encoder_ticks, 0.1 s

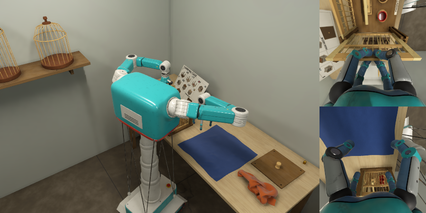R joints 55 73 -66 141 76 -84 -35, 287 -269 235, 1 -1 -100, -43 90 -1, 100, tips 0 -57 123, 56 0 123, 0 56 123, -56 0 123. L joints 73 51 -66 115 -95 92 -74, 402 171 290, 2 1 -100, -87 -48 -2, 8, tips 0 10 122, 10 0 122, 0 -11 122, -11 0 122. Torso joints 586. Base. Camera -884 -936 1353, 60 55 -59, 66 -75 -2
2675,2880,1300,3655,2913,1089,1645,100,0,-57,123,56,0,123,0,56,123,-56,0,123,2877,2630,1300,3353,969,3095,1208,8,0,10,122,10,0,122,0,-11,122,-11,0,122,586,0,0,2048

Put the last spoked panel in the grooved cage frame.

2675,2880,1300,3655,2913,1089,1646,100,0,-57,123,57,0,123,0,57,123,-56,0,123,2870,2628,1295,3354,961,3090,1209,0,0,-2,115,-11,0,108,0,10,109,10,0,109,586,0,0,2048
